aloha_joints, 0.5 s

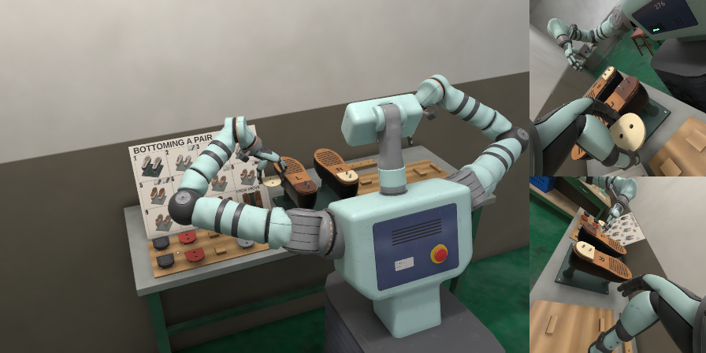R joints 71 89 -12 122 -96 98 154, 437 -224 228, 0 0 -100, 57 82 0, 81, tips 12 -10 103, 18 88 104, 3 89 105. L joints 82 81 -37 111 -84 97 112, 461 195 170, 0 0 -100, 5 100 0, 53, tips 13 -6 105, 18 -71 106, 3 -72 105. Torso joints 119. Base. Camera -710 601 913, 82 -27 -51, -33 -94 -4
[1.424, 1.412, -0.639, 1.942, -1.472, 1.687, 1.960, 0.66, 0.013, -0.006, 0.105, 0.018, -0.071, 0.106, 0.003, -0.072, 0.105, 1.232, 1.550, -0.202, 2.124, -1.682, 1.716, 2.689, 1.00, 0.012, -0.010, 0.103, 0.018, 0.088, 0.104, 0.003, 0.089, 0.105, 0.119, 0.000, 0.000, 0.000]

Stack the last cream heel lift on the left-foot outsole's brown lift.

[1.570, 1.268, -0.623, 2.129, -1.541, 1.610, 2.420, 0.47, 0.014, -0.020, 0.104, 0.018, -0.062, 0.105, 0.003, -0.065, 0.104, 1.232, 1.550, -0.201, 2.124, -1.682, 1.715, 2.689, 1.00, 0.012, -0.010, 0.103, 0.018, 0.088, 0.104, 0.003, 0.089, 0.105, 0.119, 0.000, 0.000, 0.000]
